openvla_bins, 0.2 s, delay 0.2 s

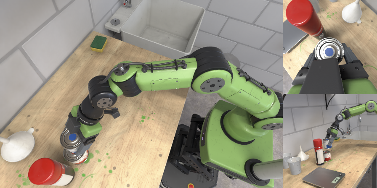R -213 147 519, -52 68 52, -58 -73 37, 77. Camera 1578, 8 -50 -86

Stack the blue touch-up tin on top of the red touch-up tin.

122 138 132 128 128 128 173
